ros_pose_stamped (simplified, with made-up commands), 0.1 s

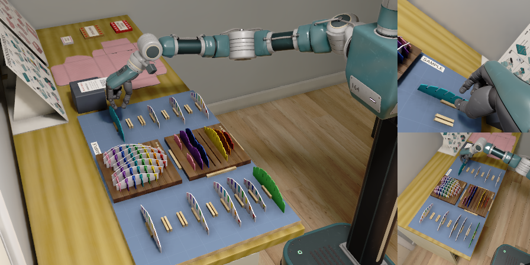R 727 -420 113, 9 1 -100, 99 -5 9, 4, tips 15 33 125, 15 61 126, 7 44 74, -9 40 66, -21 39 60. Camera 956 889 947, -29 -75 -59, -93 37 -1
pose: {position: {x: 0.7272, y: -0.4198, z: 0.1131}, orientation: {x: 0.725, y: 0.688, z: 0.035, w: 0.029}}
gripper: {position: 0.0042}
thumb: {thumb_x: 0.0149, thumb_y: 0.0331, thumb_z: 0.1246}
index: {index_x: 0.0154, index_y: 0.0608, index_z: 0.1260}
middle: {middle_x: 0.0066, middle_y: 0.0438, middle_z: 0.0738}
ring: {ring_x: -0.0095, ring_y: 0.0400, ring_z: 0.0659}
little: {little_x: -0.0213, little_y: 0.0386, little_z: 0.0598}

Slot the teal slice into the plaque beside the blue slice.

pose: {position: {x: 0.7399, y: -0.4336, z: 0.1057}, orientation: {x: 0.724, y: 0.688, z: 0.034, w: 0.032}}
gripper: {position: 0.0046}
thumb: {thumb_x: 0.0149, thumb_y: 0.0329, thumb_z: 0.1246}
index: {index_x: 0.0151, index_y: 0.0600, index_z: 0.1259}
middle: {middle_x: 0.0065, middle_y: 0.0438, middle_z: 0.0739}
ring: {ring_x: -0.0095, ring_y: 0.0399, ring_z: 0.0659}
little: {little_x: -0.0209, little_y: 0.0391, little_z: 0.0594}
